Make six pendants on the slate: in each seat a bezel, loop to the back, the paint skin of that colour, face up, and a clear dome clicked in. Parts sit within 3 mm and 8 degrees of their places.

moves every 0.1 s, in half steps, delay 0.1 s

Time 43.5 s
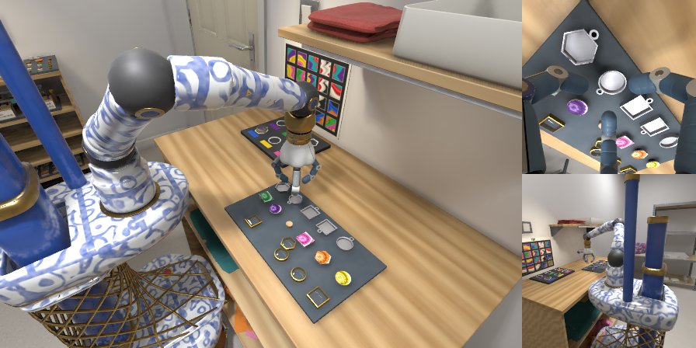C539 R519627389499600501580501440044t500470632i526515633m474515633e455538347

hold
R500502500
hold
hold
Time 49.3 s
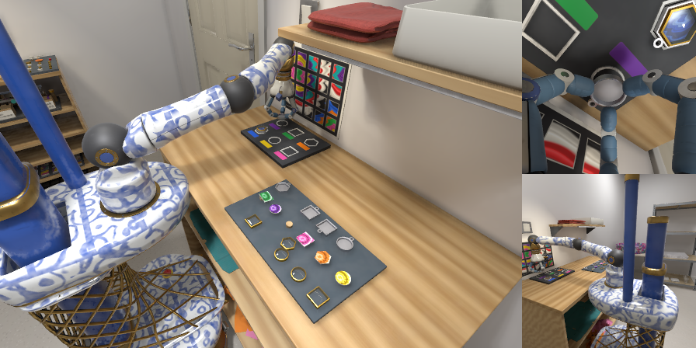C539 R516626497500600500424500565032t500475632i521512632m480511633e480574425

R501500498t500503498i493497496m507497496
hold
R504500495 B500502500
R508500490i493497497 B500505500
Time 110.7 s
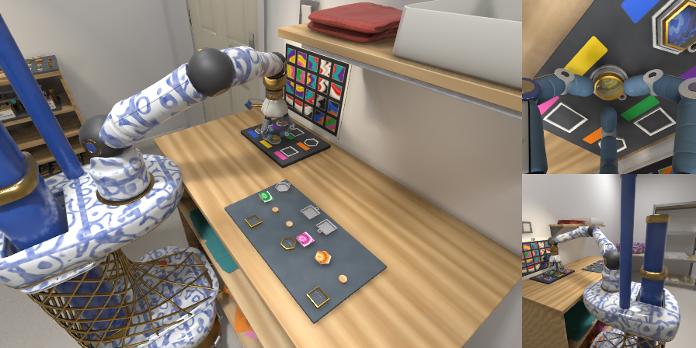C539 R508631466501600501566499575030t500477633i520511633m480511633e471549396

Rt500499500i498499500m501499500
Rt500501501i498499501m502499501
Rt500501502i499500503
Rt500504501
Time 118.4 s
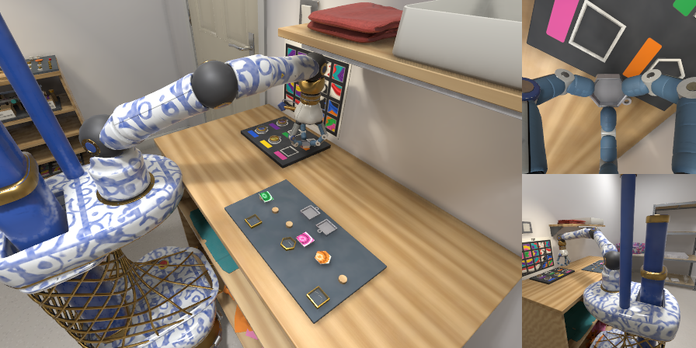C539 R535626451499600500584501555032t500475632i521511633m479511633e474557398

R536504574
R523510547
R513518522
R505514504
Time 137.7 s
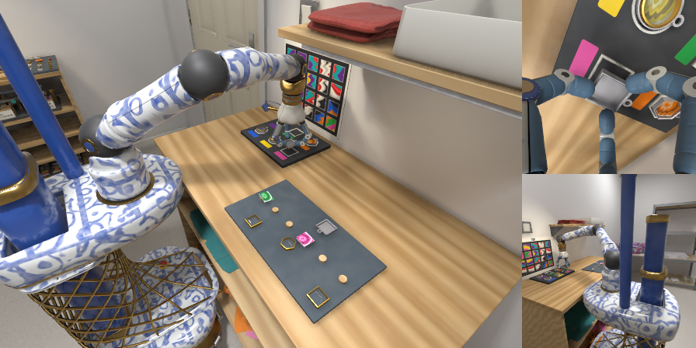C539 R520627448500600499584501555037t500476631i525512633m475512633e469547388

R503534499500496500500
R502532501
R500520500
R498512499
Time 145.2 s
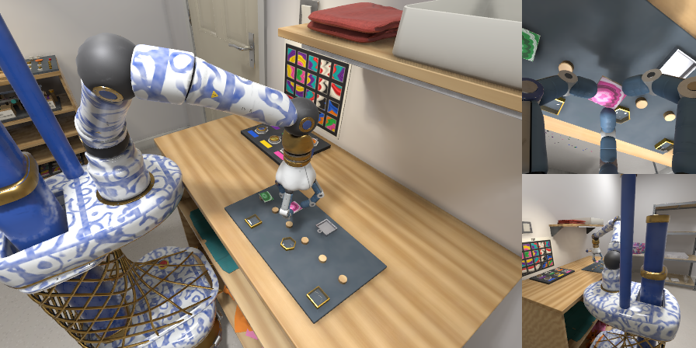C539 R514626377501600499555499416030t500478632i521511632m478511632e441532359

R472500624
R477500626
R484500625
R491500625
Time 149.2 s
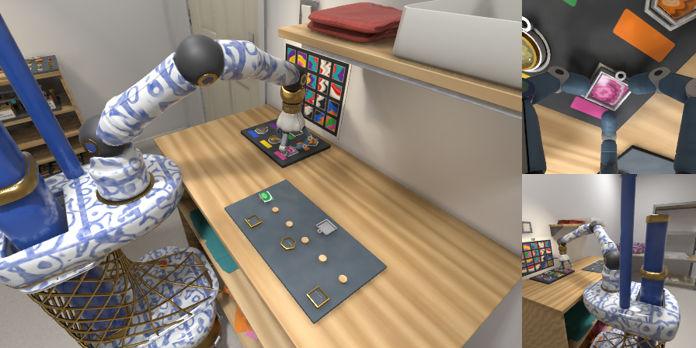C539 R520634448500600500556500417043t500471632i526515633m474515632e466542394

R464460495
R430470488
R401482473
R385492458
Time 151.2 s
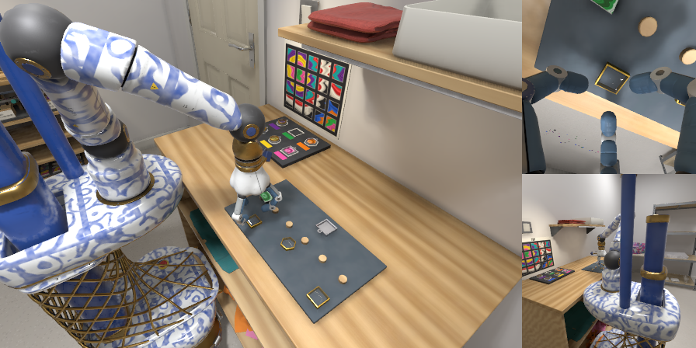C539 R490629370500600501555501416046t500469633i527515633m473515633e422524354

hold
hold
R499516502498500499500
R497532501497500501500
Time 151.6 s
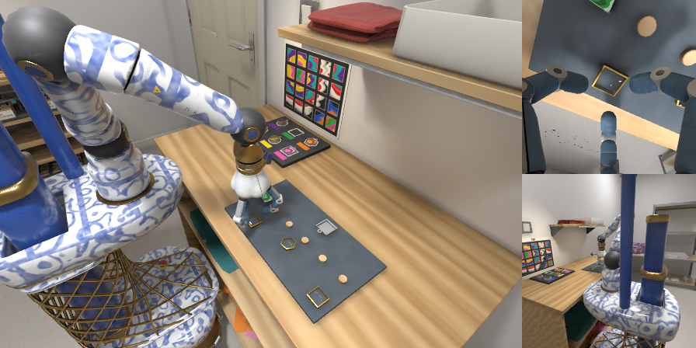C539 R490630370500600501555500416046t500469633i527515633m473515633e422524354

R499530502
R500518500
R500512500
R500508500
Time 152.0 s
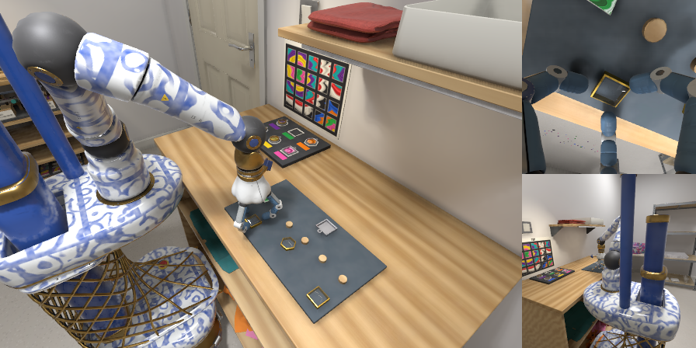C539 R490635370500600499555500416046t500469633i527515633m473515633e426526353

hold
R500500500
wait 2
Rt500504500i495497500m505498500
Rt500510500i490494500m510495500
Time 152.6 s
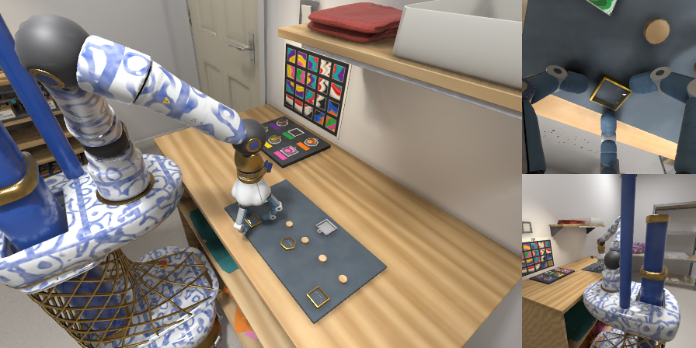C539 R490636370500600499555500416045t500469633i526515633m474515633e426527353

Rt500510500m510495500
Rt500505500i495497500m504497500
Rt500503500i500501499m500501499
hold
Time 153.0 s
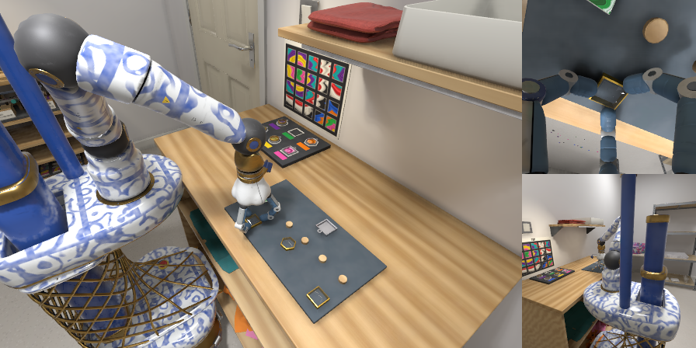C539 R490636370500600499555500416032t500479633i522512634m477512634e426526353

Rt500503500
Rt500500498i494497497m506497497
Rt500500498i492496497m508496497
Rt500500498
Rt500502498i491497496m508497496
Rm509497496
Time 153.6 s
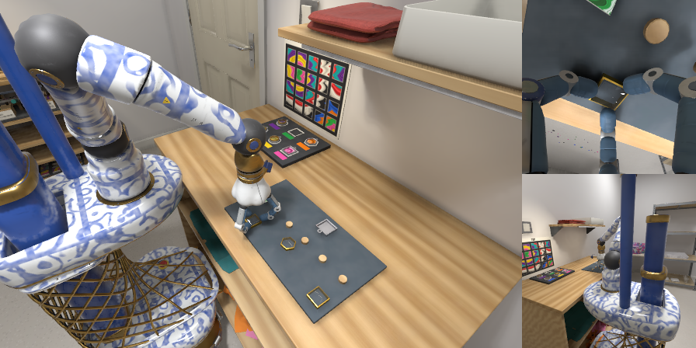C539 R490636370500600499555500416032t500479632i522511633m477512633e426526353

Rt500503498i490496495m510496495
Ri489496495m511496495
Rt500504498i488496494m512495494
R499492502i487495493
R499474502
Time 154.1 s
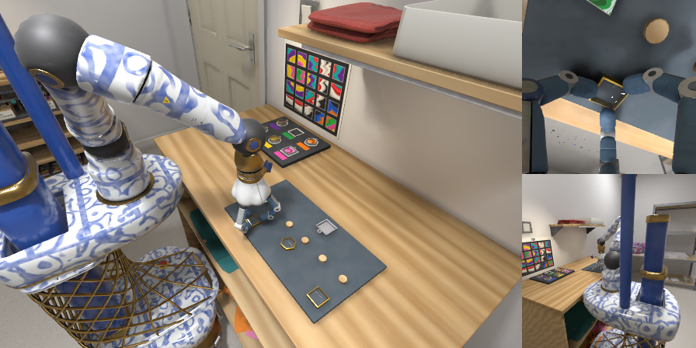C539 R490636370500600499555500416032t500479631i522511633m477511633e425526353

R502458516
R508452540
R516458570
R522472598
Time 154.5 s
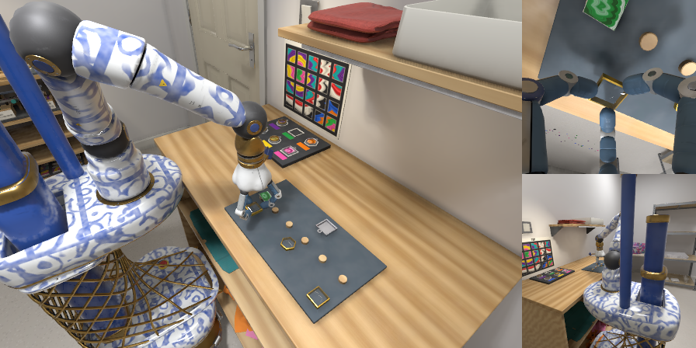C539 R491627378500600499555499416032t500479632i522511633m477511633e425522358

R529486616
R533496622
R536498623
R539500622
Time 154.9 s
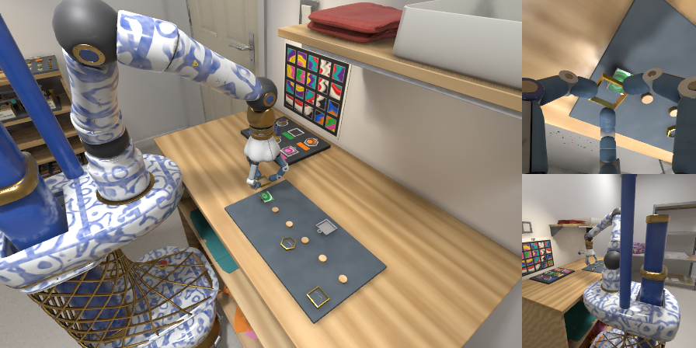C539 R499625403499600499555499416032t500479632i522511633m477511633e437523368

R542500619
R547500617
R550500615503500497500
R552500612
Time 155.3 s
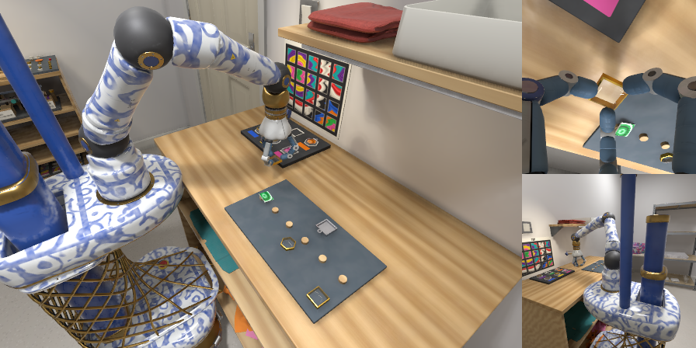C539 R507625424499600499555500416032t500479632i522511633m477511633e449528376

R549500600
R546500586t500504499m513495493
R536502563
R524506539
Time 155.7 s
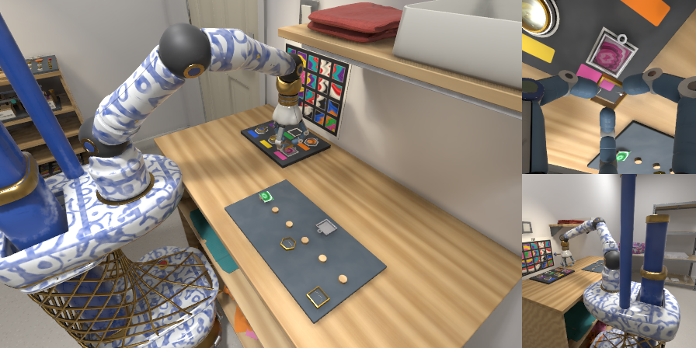C539 R518625446500600500555500416032t500479632i522511633m477511633e463538391

R512508520
hold
hold
hold
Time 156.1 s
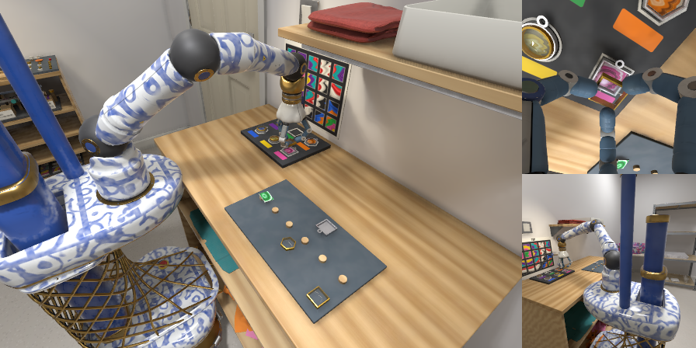C539 R520626448500600500555500416032t500479633i522511633m477511633e464540393

hold
R503516499499500502500
R503532499500500504500
R503532499500500504500
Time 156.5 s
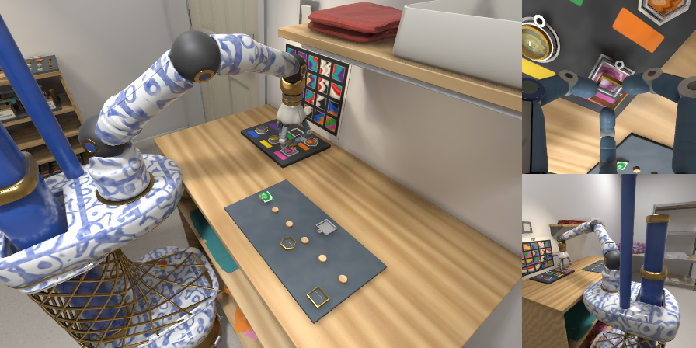C539 R520630448499600500555501416032t500479633i522511633m477511633e466542394

R500520500
R500512500
R500508500
hold
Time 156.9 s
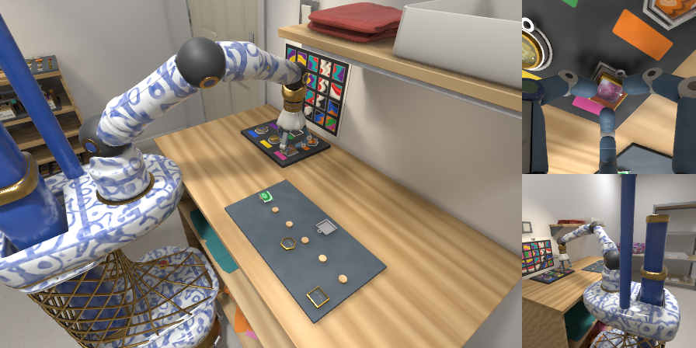C539 R520633448498600500555501416032t500478633i522511633m477511633e467543394

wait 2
Rt500502499i493498497m507498497
Rt500500499i499500500m501500500
Rt500499500i501500500m499500500
Rt500498500i502501500m498501500
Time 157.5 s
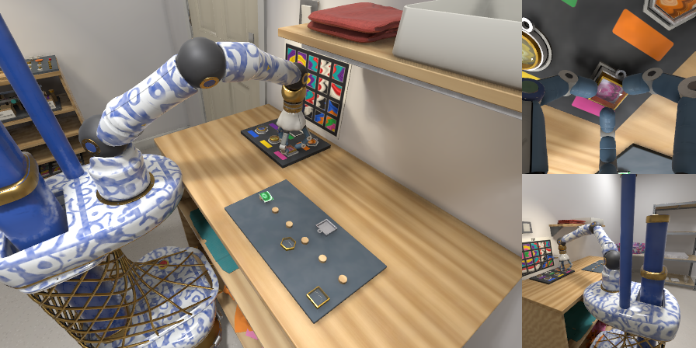C539 R520633448498600500555501416032t500478632i523511633m477511633e467543394

Rt500497501i503502500m497502500
Rt500494501i503503500m497503500
Rt500495500m499502499
Ri500502499
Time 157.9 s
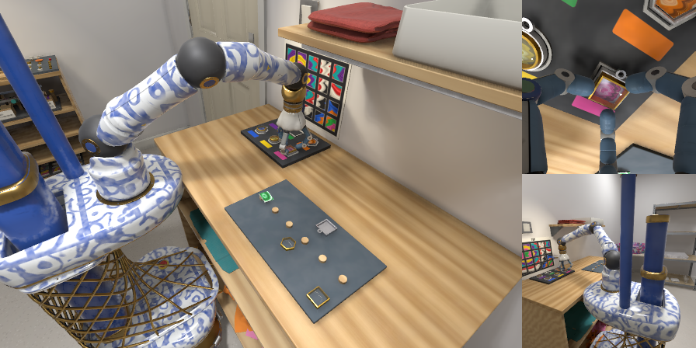C539 R520633448498600500555501416039t500474633i525513633m475513633e467543394

hold
hold
R500498500
R500496500
R500492500
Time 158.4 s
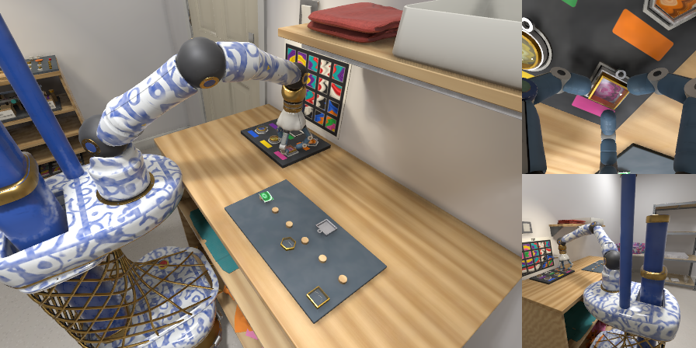C539 R520633448498600500555501416041t500472633i525514632m475514632e467543394

R501486498
R501486498m500501500
hold
hold
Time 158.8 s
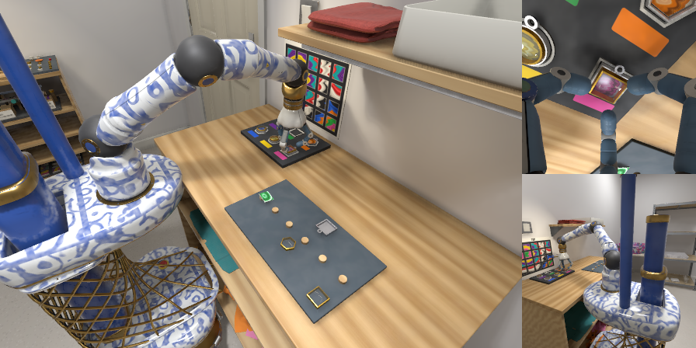C539 R520630448498600500555501416041t500472633i525514632m475514632e466542393

hold
Rt500506500i495497500m505497500
Rt500512500i490495500m510494500
Ri490494500m510494500
Rt500501500i498499500m502499500
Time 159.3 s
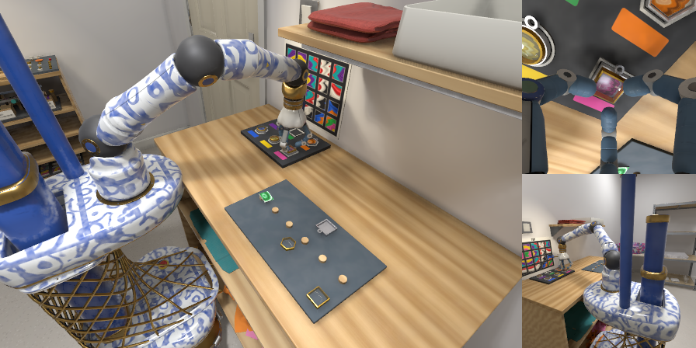C539 R520631448498600500555501416027t500480633i519511633m481511633e466542393

Rt500504496i490494493m510495493
Rt500498500i498499500m502499500
Rt500502501i497498501m503498501
Rt500502502
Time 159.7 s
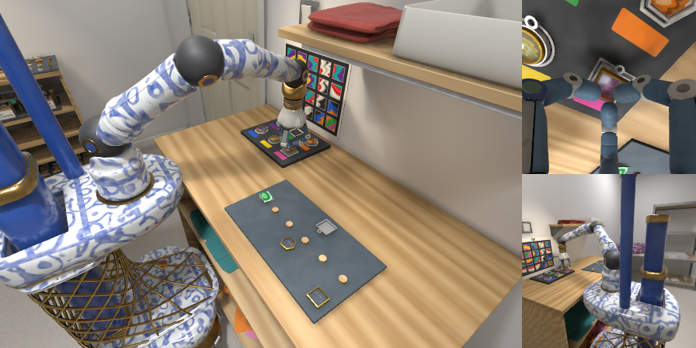C539 R520631448498600500555501416016t500482632i513507631m487508631e466542393

Rt500503499i497498499m503498499
Rt500513491i483490486m517490486
Rt500501500i500500501m500500501
Rm496502503
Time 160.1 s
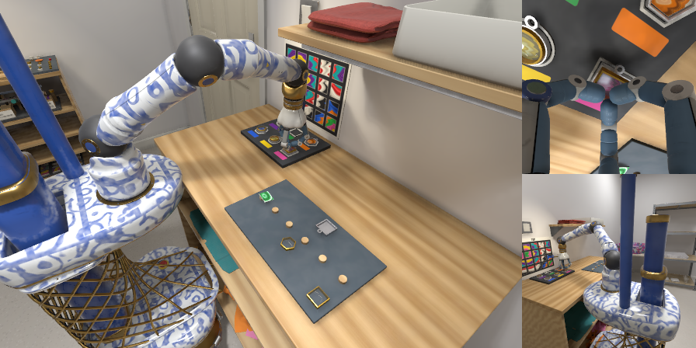C539 R520631448498600500555501416000t500490628i506502627m493503628e466542393

Ri506505505
R497500501499500497500
R497502501
R499504502501500498500
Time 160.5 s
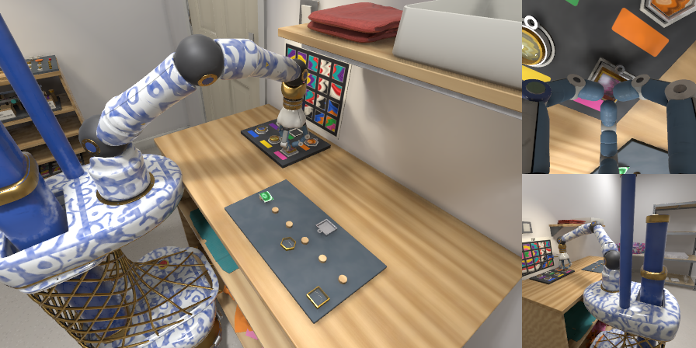C539 R520631448499600499555500416012t500485632i512507632m488507632e466542394

R500508500
R500512500
R500516500
R500522500
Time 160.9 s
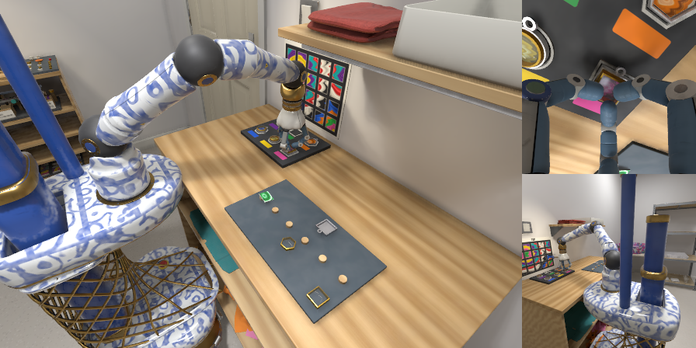C539 R520632448500600500555500416012t500485632i512507631m488507631e466542393

R500524500i501500502m500501502
Rt500502500i498499500m502499500
Rt500503500i497498500m503498500
R501522498
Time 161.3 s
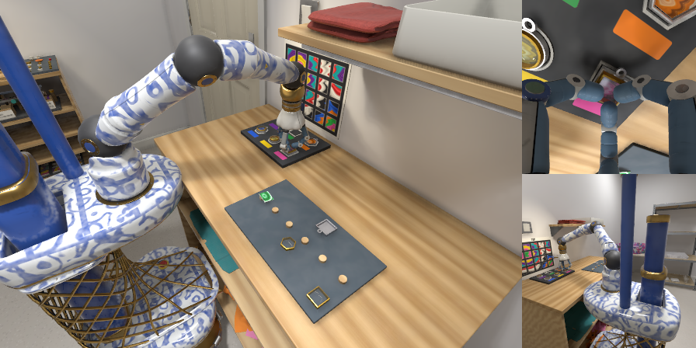C539 R520632448500600500555500416011t500486630i511507629m489507629e467542394

hold
R501522498
R501526498
R501530498
R501534498
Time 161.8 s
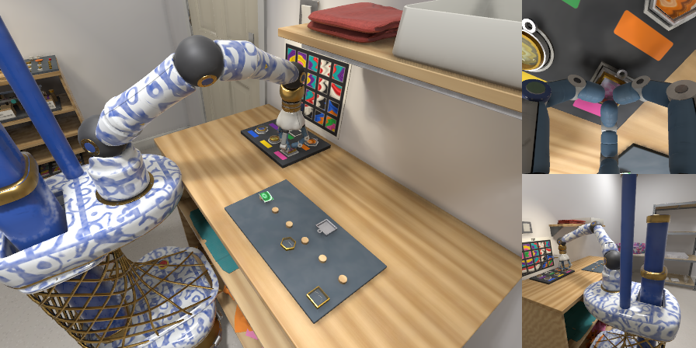C539 R520633448500600500555500416010t500486630i511507629m490506629e467543394

R501534496
hold
hold
R501514496t500500502i500499502m500500502
R500496494t500494503i505502504m494503504
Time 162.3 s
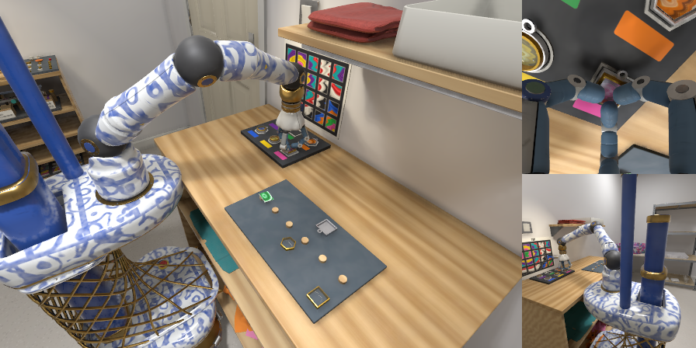C539 R520633448501600500555500416010t500486629i511507628m490506628e467543394

R490480477499490502500t500488503i511506504m488507504
R477466455500476500500t500487502i513507503m487508503
R467472423500458500500
R463490396500444500500t500496500
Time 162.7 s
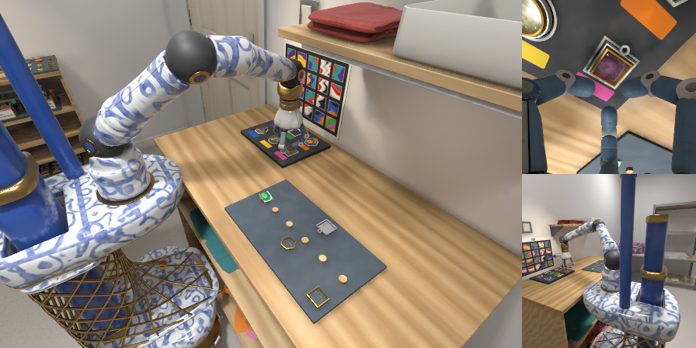C539 R517628442500600500564500423033t500474633i521512632m479512632e463539389

R465498378499438502500m498501500
R472498372499436502500
R481500371499436502500
R488502369499436502500
